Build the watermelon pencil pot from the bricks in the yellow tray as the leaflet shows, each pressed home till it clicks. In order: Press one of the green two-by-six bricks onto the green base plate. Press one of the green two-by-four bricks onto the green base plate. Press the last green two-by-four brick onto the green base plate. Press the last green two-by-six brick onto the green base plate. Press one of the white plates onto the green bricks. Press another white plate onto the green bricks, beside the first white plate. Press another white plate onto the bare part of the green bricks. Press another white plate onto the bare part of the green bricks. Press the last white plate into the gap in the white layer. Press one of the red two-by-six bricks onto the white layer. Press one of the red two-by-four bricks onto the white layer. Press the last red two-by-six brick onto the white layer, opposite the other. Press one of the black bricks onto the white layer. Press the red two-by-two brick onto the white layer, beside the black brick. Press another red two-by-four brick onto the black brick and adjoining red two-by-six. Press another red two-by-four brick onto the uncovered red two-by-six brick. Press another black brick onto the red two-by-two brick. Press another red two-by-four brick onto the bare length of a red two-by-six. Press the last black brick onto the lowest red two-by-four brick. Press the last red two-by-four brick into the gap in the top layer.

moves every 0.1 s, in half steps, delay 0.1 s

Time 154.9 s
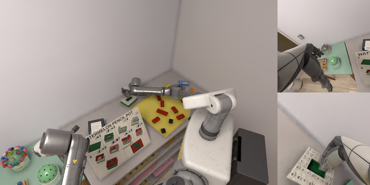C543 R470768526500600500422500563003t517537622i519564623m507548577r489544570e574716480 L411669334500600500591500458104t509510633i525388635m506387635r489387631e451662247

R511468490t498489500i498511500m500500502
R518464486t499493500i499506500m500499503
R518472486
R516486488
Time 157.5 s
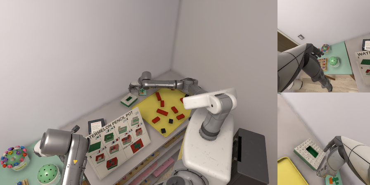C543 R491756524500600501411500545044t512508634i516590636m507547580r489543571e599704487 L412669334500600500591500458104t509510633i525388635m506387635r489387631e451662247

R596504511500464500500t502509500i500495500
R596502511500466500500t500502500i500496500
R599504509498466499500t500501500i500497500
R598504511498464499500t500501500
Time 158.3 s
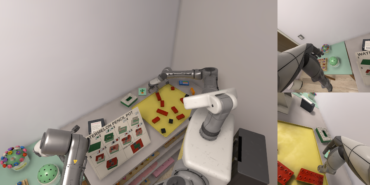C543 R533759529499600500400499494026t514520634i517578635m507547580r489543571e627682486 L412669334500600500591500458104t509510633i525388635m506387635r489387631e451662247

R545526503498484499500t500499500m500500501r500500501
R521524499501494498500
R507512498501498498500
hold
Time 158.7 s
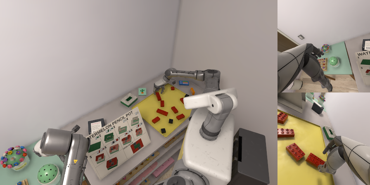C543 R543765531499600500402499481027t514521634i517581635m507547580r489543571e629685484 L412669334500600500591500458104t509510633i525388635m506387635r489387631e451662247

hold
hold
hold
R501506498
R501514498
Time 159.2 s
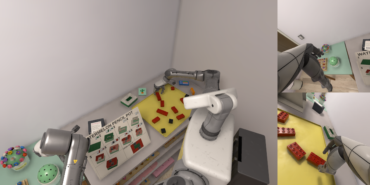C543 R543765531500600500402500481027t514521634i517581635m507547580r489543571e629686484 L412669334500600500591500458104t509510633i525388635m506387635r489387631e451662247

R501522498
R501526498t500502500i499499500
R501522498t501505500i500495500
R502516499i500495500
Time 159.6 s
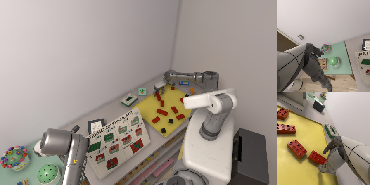C543 R543770531500600499402500481027t514521634i516581635m507547580r489543571e628690484 L412669334500600500591500458104t509510633i525388635m506387635r489387631e451662247

R501508498i500495500
Rt501503501i500495500
Ri500495500
Rt501503500i500495500
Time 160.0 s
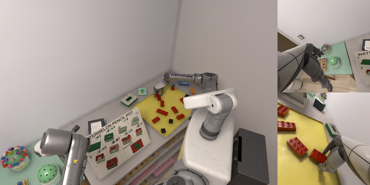C543 R543773531500600500402500481019t514526634i517575636m507547580r489543571e627692483 L412669334500600500591500458104t509510633i525388635m506387635r489387631e451662247

Rt501505500i500495500
Rt500505499i500496499
Rt501514496i501487496m500500498r500500498
Rt502523493i503479493m500500496r500500497
Rt502525492i504476492r500500497
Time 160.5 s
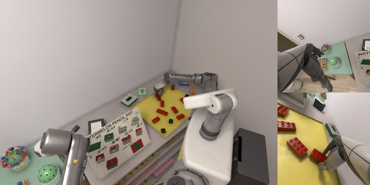C543 R543773531500600500402500481015t515529634i516572635m507547580r489543571e627691483 L412669334500600500591500458104t509510633i525388635m506387635r489387631e451662247

Rt502524492m500500497r500500497
Rt502524492i503476491m500500497r500500497
Rt502524492m500500497r500500497
R503490497t502524493m500500497r500500497
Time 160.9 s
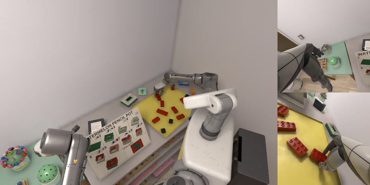C543 R543773531500600500402500481013t515530634i517571635m507547575r489543567e627691483 L412669334500600500591500458104t509510633i525388635m506387635r489387631e451662247

R502478499t502524493i504476492m500500497r500501497
R497460497500502500500t502524492m500500497r500501497
R491440494500508500500t502525492m500500497
R482442491500518500500t502524492m500501497r500501498
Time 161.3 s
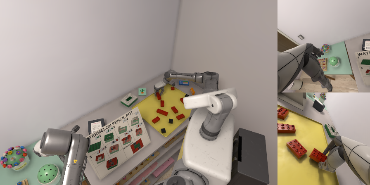C543 R543768531500600500402500482014t515529634i516571635m507547571r489544563e628688484 L412669334500600500591500458104t509510633i525388635m506387635r489387631e451662247

R471464490500528500500t501524492
R464484488500534500500t501524492r500501499
R462494488500538500500t501524492m500501499r500502499
R460496487502538501500t501524492
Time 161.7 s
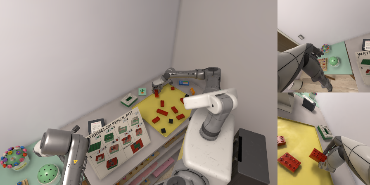C543 R537760529501600499400501501014t515530634i516571635m507548568r489545561e630680485 L412669334500600500591500458104t509510633i525388635m506387635r489387631e451662247

R460496486502536501500t501524492
R461496484501536502500t501524492
R462496486501536502500t501524492
R462496488501538502500t501524492
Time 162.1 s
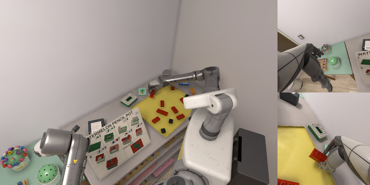C543 R528760527501600500404501528014t515530634i516571635m507549567r489547560e628681485 L412669334500600500591500458104t509510633i525388635m506387635r489387631e451662247

R462496488502538501500t501524492
R462496488500538500500t501524492
R460496486500536500500t500524492
R460496486502536501500t500524492
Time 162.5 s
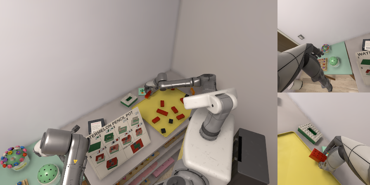C543 R519760524500600499416501554014t515530634i516571635m507549567r489547560e624695483 L412669334500600500591500458104t509510633i525388635m506387635r489387631e451662247

R462496488502538501500t500524492
R462496488502536501500t500524492
R460496486500536500500t500524492
R462496486500536500500t500524492
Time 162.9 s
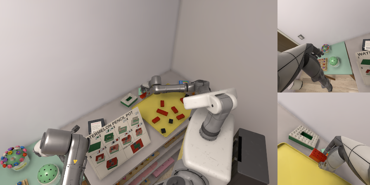C543 R511759522500600500434500576014t515530634i516571635m507549567r489547560e615707482 L412669334500600500591500458104t509510633i525388635m506387635r489387631e451662247

R462496488500536500500t500524492
R462496488502536499500t500524492
R462496486502536499500t500524492i504475491
R462496486500536500500t500524492
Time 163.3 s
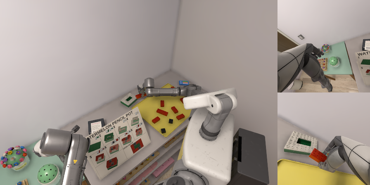C543 R502759520500600500458500591014t515530634i516571635m507549567r489547560e601716480 L412669334500600500591500458104t509510633i525388635m506387635r489387631e451662247

R462498488500536500500t500524492
R462496488501536498500t500524492
R460496487501536498500t500524492
R462496488500536500500t499524492
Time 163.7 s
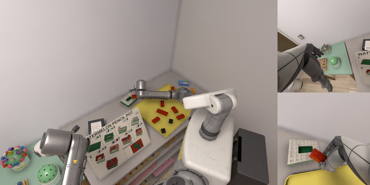C543 R493759517500600500485500599014t515530634i516571635m507549567r489547560e585722477 L412669334500600500591500458104t509510633i525388635m506387635r489387631e451662247

R462498486500536500500t499524492e420506481
R462498486502536501500t499524492e418500481
R462496488502536501500t499524492
R462496488500536500500t499524492
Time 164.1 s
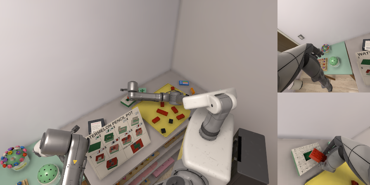C543 R484758515500600500513500599014t515530634i516571635m507549567r489547560e568724473 L412669334500600500591500458104t509510633i525388635m506387635r489387631e451662247

R462496488501536498500t499524492
R462496488501536498500t499524492
R462496488500536500500t499524492
R466500489502536501500t499524492
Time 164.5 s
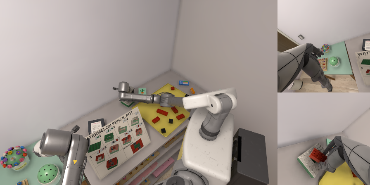C543 R476758512500600500540500592014t515530634i516571635m507549567r489547560e550723467 L412669334500600500591500458104t509510633i525388635m506387635r489387631e451662247

R468510489502532501500t499524492
R475518492500524500500t499524492
R489524495500514500500t499524492
R499520498t499524492
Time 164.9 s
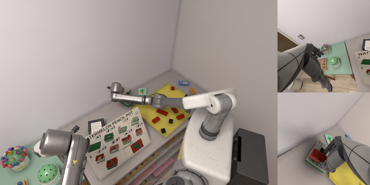C543 R468760510500600500560500580014t515530634i516571635m507549567r489547560e536720460 L412669333500600500591500458104t509510633i525388635m506387635r489387631e451662246

Rt498524492
Rt498524492
R502498501t498524492
Rt498524492
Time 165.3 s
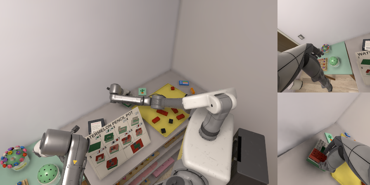C543 R468763510500600500562500578014t515530634i516571635m507549567r489547560e535720459 L412669333500600500591500458104t509510633i525388635m506387635r489387631e451662246

Rt498524492
R502498499t498524492
Rt498524492
Rt498523493
R504500499t498523493
R509502498t498524492
R509502498t498524492
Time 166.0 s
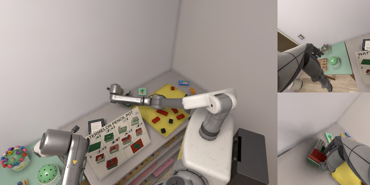C543 R468763510500600500562500578014t515529634i516571635m507549567r489547560e535720459 L412669333500600500591500458104t509510633i525388635m506387635r489387631e451662246

R506502500t498524492
R504504499t497524492
R502506499t497524492
R502504499t497524492
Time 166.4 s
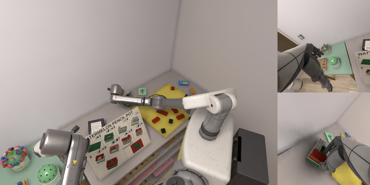C543 R469764510500600500562500578014t515529634i516571635m507549567r489547560e536721459 L412669333500600500591500458104t509510633i525388635m506387635r489387631e451662246

R502502499t497524492
Rt497524492i505475491
Rt497524492
Rt497524492
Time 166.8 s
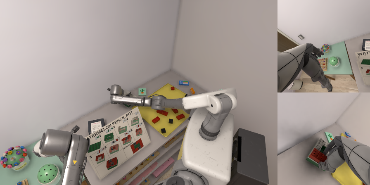C543 R469765510500600500562500578014t515530634i517571635m507549567r489547560e536721459 L412669333500600500591500458104t509510633i525388635m506387635r489387631e451662246

R502500501t497523493
Rt497523493
Rt497523492
Rt497523492
Rt497524492
Rt497524493
R502504501t499529490i502470488
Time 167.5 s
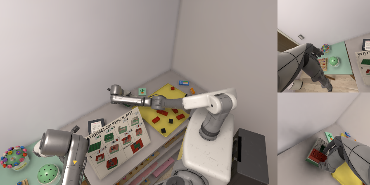C543 R469765510500600500562500578014t515530634i519571635m507549567r489547560e536721459 L412669333500600500591500458104t509510633i525388635m506387635r489387631e451662246

R502510501t499531489i502469487
R502516499t500531489i500469487
R502522499500500500500t500532488i495471487
R504528499t501532489
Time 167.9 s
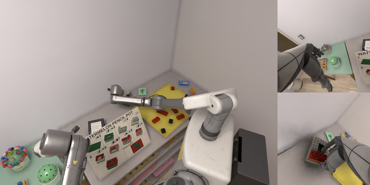C543 R468765510500600501562500578014t515530634i524570635m507549567r489547560e535721458 L412669333500600500591500458104t509510633i525388635m506387635r489387631e451662246

R504530499t504533488
R505534497t503533488
R505536497t503534488
Rt503534488
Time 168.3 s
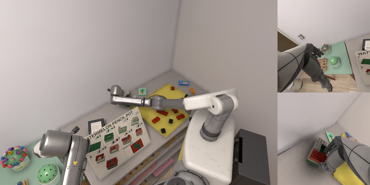C543 R468766510499600501561499579015t515528634i516569634m507549567r489547560e535721458 L412669333500600500591500458104t509510633i525388635m506387635r489387631e451662247

Rt503534488
R507530498t503534488
Rt503534488
Rt504534488
Rt504534488
Rt504534488
R505532497t504534488
R505534497t504534488
R507536498t504533488
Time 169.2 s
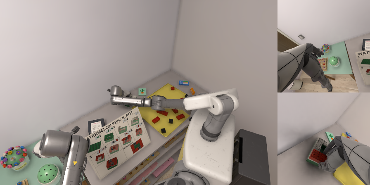C543 R468767510499600501562499579015t515528634i517569634m507549567r489547560e535721458 L412669333500600500591500458104t509510633i525388635m506387635r489387631e451662247

R507538498t504533488e499504498
R505538497t504533488
Rt504533488
Rt504533488
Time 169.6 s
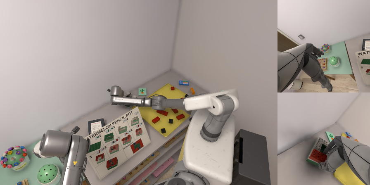C543 R468767510499600502562499579014t515529634i517569634m507549567r489547560e535721458 L412669333500600500591500458104t509510633i525388635m506387635r489387631e451662247

Rt504533488
Rt504533488
Rt504533488
Rt504533488
R507526498t501517496i502485496
R507508498t500499500i500499500
R506500500i499500500
R505500497i500501500
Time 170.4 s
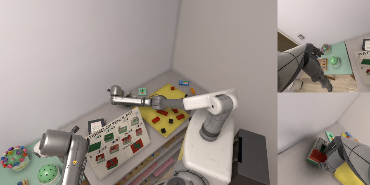C543 R468767510500600501562500579017t515527634i517571635m507549567r489547560e536721459 L411669334500600500591500458104t509510633i525388635m506387635r489387631e451662247

R505496497t500501500
Rt500500499
R504492499t499496500i500504500m500500501
R502482499t499494500i499507500m500499506r500498505
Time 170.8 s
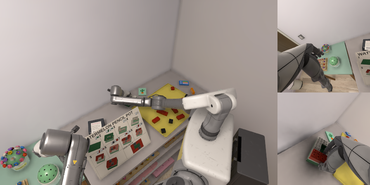C543 R469767510500600500562500578019t515526634i517572635m507549567r489547560e536721459 L412669333500600500591500458104t509510633i525388635m506387635r489387631e451662246

R502464501t499496500i499507500
R502446501t500499500i500503500m500500506r500499506
R498438501501500502500m500500506r500499506e473500476
R496452499i500500501m500499506r500499505e449520433
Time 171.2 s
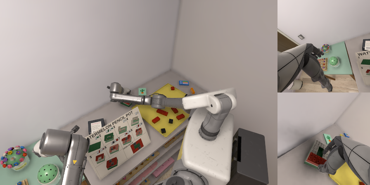C543 R468758510500600501562500578026t514521634i516579635m507548574r489545566e536720460 L412669334500600500591500458104t509510633i525388635m506387635r489387631e451662246

R505480495499500498500r500499504e452520432
Rr500499502e475508462
Rm500500501
hold
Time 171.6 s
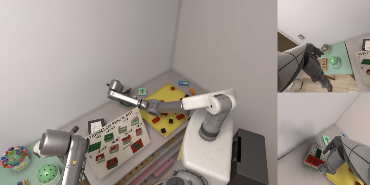C543 R468753510500600500562500578025t514522634i516580636m507547579r489544571e529724450 L411669333500600500591500458104t509510633i525388635m506387635r489387631e451662247

hold
hold
hold
R502500501
R502502501
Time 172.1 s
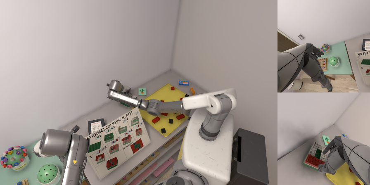C543 R469754510500600500562500578025t514522634i516580636m507547580r489543571e529724449 L412669333500600500591500458104t509510633i525388635m506387635r489387631e451662247

hold
hold
hold
B501502495
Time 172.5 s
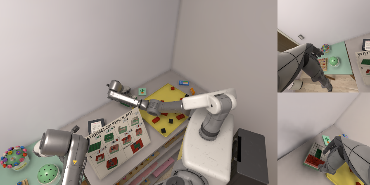C543 R468754510500600500562500578025t514522634i516580636m507547580r489543571e529724449 L412669333500600500591500458104t509510633i525388635m506387635r489387631e451662247

B503508482
B506516464
B508522450
B510524444
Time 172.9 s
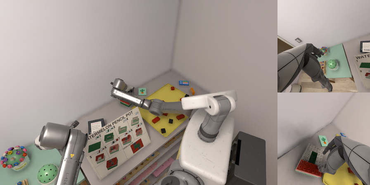C543 R479754515500600500568500573025t514522634i516580636m507547580r489543571e532724449 L409668343500600500587500451104t509510633i525388635m506387635r489387631e444662251

B510523447
B508519456
B504511473
hold
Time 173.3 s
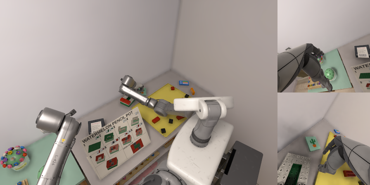C543 R498754521500600500578500563025t514522634i516580636m507547580r489543571e543724449 L403669361500600500579500439104t509510633i525388635m506387635r489387631e424662267

hold
hold
hold
hold
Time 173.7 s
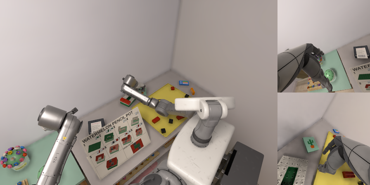C543 R500754521500600500578500562025t514522634i516580636m507547580r489543571e544724448 L404668362500600500579500438104t509510633i525388635m506387635r489387631e422662269

hold
hold
hold
hold
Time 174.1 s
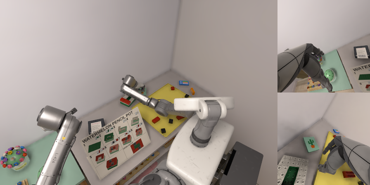C543 R499754521500600500578500562025t514522634i516580636m507547580r489543571e544724448 L403669362500600500579500438104t509510633i525388635m506387635r489387631e422662269

hold
R508488496t500498501i500502500
R516476492500502500500e492504490
R542478481500504500500t500499500i500501500e481526458
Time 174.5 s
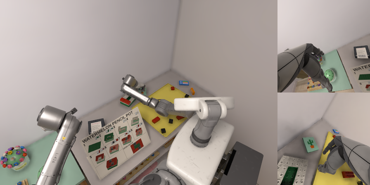C543 R500752521500600500578500562027t514521634i516581636m507547580r489543571e544724449 L403669362500600500579500438104t509510633i525388635m506387635r489387631e422662269

R571488470500506500500e484546434
R593502460500508500500e498556430
R603512457500510498500e512554434
R605518457500512496500e520550440
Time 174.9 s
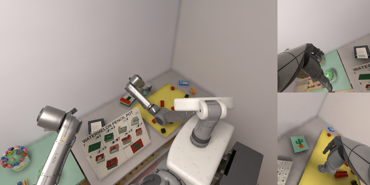C543 R516750514498600500581501558028t514520634i516581636m507547580r489543571e543733437 L403669362500600500579500438104t509510633i525388635m506387635r489387631e422662269

R605518457500512496500e525544447
R603516457498510498500e531542451
R603516457498510498500e535538455
R603516457500510498500e537536459
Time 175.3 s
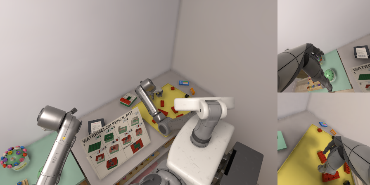C543 R538754505499600500586501552028t514520634i516581636m507547580r489543571e549744424 L404669362500600500579500438104t509510633i525388635m506387635r489387631e422662269

R603514457500510498500e541534459
R605514457498510498500
R601518457498510498500
R593524460498510498500e531522457
